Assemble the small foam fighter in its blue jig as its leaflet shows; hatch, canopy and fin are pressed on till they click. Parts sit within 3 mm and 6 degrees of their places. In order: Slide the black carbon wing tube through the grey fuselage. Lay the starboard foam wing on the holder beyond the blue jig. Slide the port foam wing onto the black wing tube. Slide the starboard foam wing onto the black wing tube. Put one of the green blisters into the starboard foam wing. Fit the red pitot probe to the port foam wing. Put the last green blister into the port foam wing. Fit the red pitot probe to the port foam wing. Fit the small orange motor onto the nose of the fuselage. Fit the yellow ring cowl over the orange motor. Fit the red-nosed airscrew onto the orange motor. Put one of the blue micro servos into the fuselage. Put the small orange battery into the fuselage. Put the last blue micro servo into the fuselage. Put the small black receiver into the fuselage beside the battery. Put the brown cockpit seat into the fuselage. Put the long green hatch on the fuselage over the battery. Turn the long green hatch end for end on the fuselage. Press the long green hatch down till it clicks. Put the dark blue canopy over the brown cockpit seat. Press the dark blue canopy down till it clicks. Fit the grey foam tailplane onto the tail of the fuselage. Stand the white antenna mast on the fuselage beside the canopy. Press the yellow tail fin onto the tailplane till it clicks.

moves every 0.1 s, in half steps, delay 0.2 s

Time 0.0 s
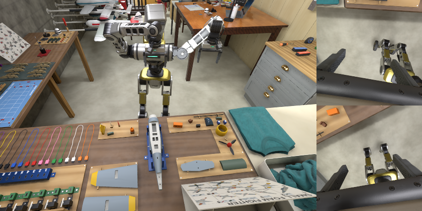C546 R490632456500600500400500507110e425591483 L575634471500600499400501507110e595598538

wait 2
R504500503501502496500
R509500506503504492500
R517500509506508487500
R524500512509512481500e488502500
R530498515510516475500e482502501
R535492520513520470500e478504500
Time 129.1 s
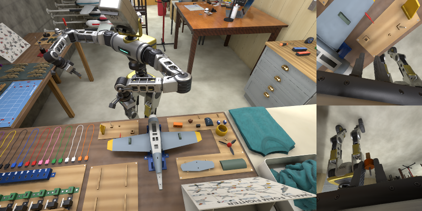C546 R354666486532587538424500565023e338617540 L456673398500600500436500576023e530614400

B469500500
B482500500
B493500501
B500500507
B501500519
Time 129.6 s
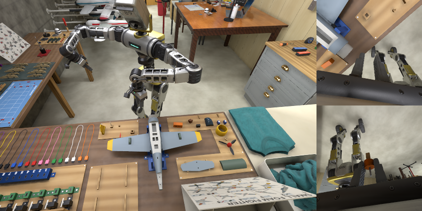C546 R365666500532587537424500565023e347617551 L467672411500600500435500576023e539614411

L502500499 B500500533
R502498499 B499500546
B499500557
R502500498 L502500500 B500500565
B500500570
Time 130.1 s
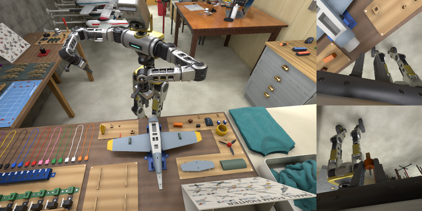C546 R368666488527587541417500556023e344617534 L480673411500600500427500569023e554614421

B500500574
B500500576
R500500500 B500500574
B500500570
B500500564
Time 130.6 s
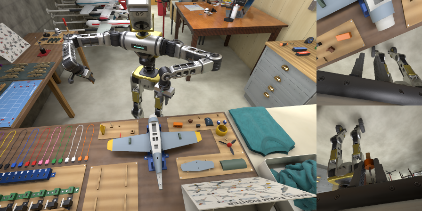C546 R382666461515587547405500531023e346617498 L510673417500600500411500546023e579614448

B500500556
B500500546
B500500534
R498500501 L498500499 B500500521
hold
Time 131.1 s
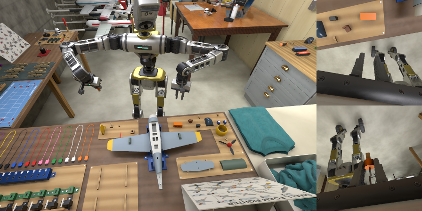C546 R397666443505587549401500511023e354617474 L531673428500600500404500527023e591614470

R497500501 L496500499
L498500499
hold
hold
hold
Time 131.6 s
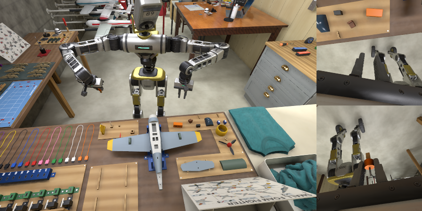C546 R399666442504587549400500508023e354617473 L533673429500600500403500524023e592614471

hold
R528508493485498499500 L522512486506512494505
R556516483470496500500 L545522473510524489511
R570520480462496500500 L555528468513530486500
R572518480463498498500 L557528469513532486505
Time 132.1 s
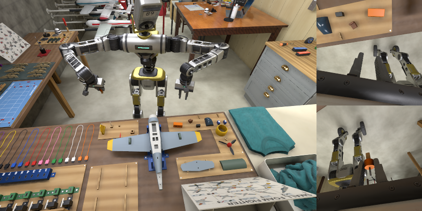C546 R407669439503593536400500506023e355617472 L539676425506600505407504535034e591615470

R570518480463496498500 L555526468512532485500
R570518480463496498500 L555526468512530485505
R572516480463496498500e519494477 L556528466512530485500
R570516480463496498500 L556528466514532484505
R570516480462496500500 L556526466512532483500e481496475
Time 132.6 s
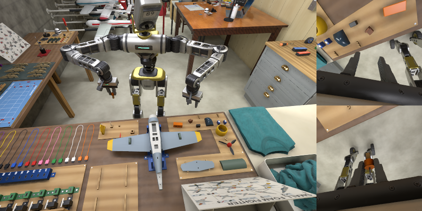C546 R424673435503600506400503503023e359617466 L553682417520597512420509559044e588617465

R570516480462496500500 L557526464512532485505e482496477
R570514480463496498500 L557524464512530485500e482506477
R570514480463496498500 L556526466513530486505e484510480
R570514480463496498500 L557526464512532485500
R570512480462496500500 L557526464512532485505
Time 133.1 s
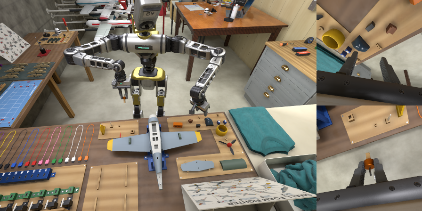C546 R443677429504596471400504498023e370617456 L568689408538591516442510581059e583618458

R570512480460496499500 L555526464512532485500
R572512480460496499500 L555524464512530485506
R572510482463496498500 L555524464512530483500
R572508482463496498500e580522470 L555524462512532485504
R570508482462496500500e587518475 L555524464512532485500
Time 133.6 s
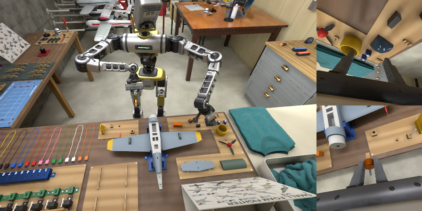C546 R463681424506580440400503493023e389623445 L583696398554583513469506595070e578621452

R570510482462496500500 L550522466511528487500
R572510480462496500500 L528514480507516492500
R568512479465496498500 L509504492501506496500
R548516470475496500500e553520499
R526524462487498500500e525510500
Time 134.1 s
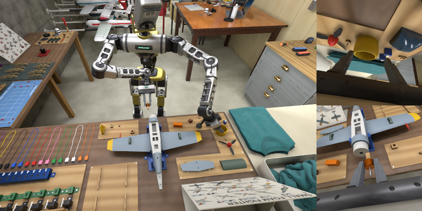C546 R482684418509554417401501489023e412630441 L593701391564577508488500599074e574625449

R510518472
hold
hold
R498500499
R499502497502498501500
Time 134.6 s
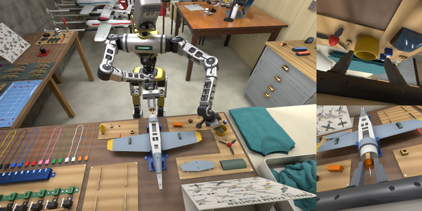C546 R485687413510549414401500488023e416632441 L593701391564577507488500599074e574625449

R497508497510490501500
R496516499520480503500
R494520498525476502500
R495518496525476502500
R498514493520480503500e468478502
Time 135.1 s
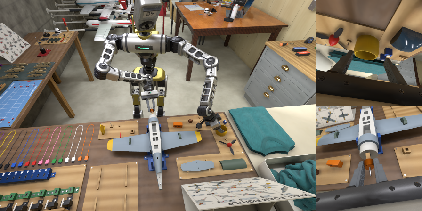C546 R484690412519560422403501477023e409629441 L593701391564577507488500599074e574625449

R499510489515486501500e478478501
R499506491508492501500e491490501
hold
hold
hold
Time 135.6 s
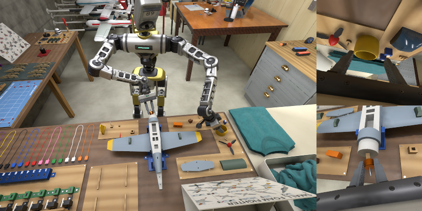C546 R484692411527568432406503466023e404626441 L593701391564577507488500599074e574625449

hold
R501502498
R501502496501502498500
R499500497
R496498499500502500500
R498498499494508500500
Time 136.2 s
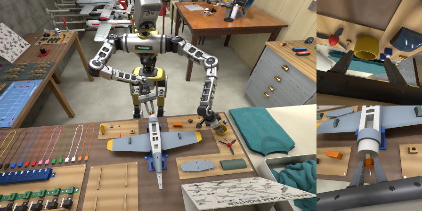C546 R484692410527568432406504467023e404626441 L593701391564577507488500599074e574625449

R501500498487514500500
R503504499483518500500
R503504499482518498500
R503504499482518498500
R503504497484518499500
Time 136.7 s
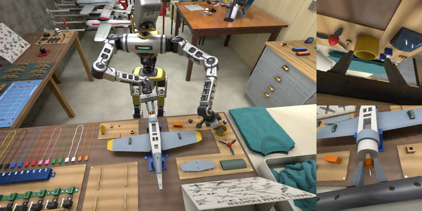C546 R485693410519560422403501477023e409631441 L593701391564577507488500599074e574625449

R503506497484518499500
R503504497486512497500e531512502
R502502494494506500500
R501502490
R501502490
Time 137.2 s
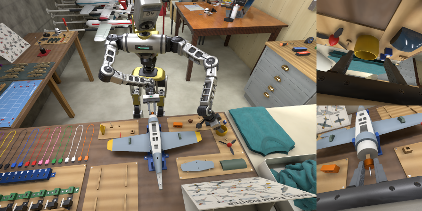C546 R486694409509549414401500490023e417636442 L593701391564577507488500599074e574625449

R503502491
R501500490
R501500492
R501500490
R501500490
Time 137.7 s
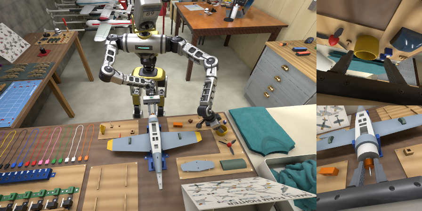C546 R486694407509550414401500490023e417636442 L593701391564577507488500599074e574625449

R501500490
hold
R500502494
hold
hold
R500500500
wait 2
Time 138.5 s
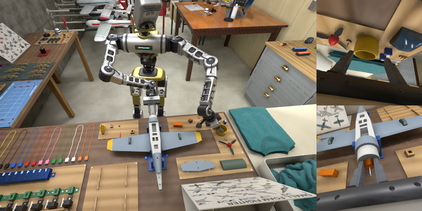C546 R486694405509550414401500490023e417636442 L593701392564577507488500599074e574625449

hold
R501502498500500500513 L511518493502502501500
L522538486
L527544490500502500500
R499498502 L526536498500502500460
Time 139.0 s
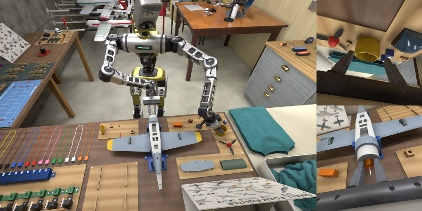C546 R486694405509550414401500490036e417636442 L596705390564577508489499599074e572628448

R497492516 L518520502500500500460
R495488532 L506508500500500500460
R495486540 L500504500499500502490
R497486539e503496499 L500504500499500502490
R498492525e504496499 L500504500500500500490
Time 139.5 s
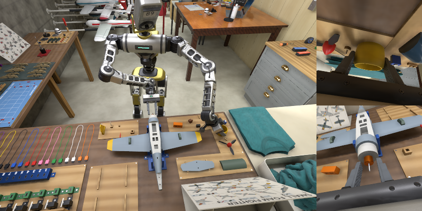C546 R485692411509550414401500490036e417636442 L599709390564577507489499599065e571631448

hold
hold
hold
hold
R465494509513500500500 L497472501497500501500
R426488517525500502500e416468499 L495438502497498503500
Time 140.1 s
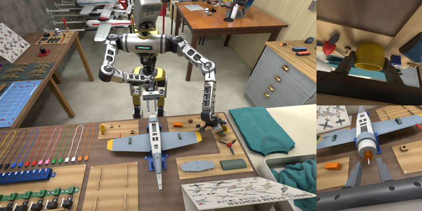C546 R485691414509550414401500490036e417635442 L599709390564576507489499599065e571631448

R403482524533500503500e394454506 L485408506494496504500
R396482526537500504500e386450518 L473404510494492506500
R394480527537500504500e383452532 L458414513488486511500
R394480527537500504500e381452544 L441430518482482515500
R393480529537500504500 L431452523477478518500
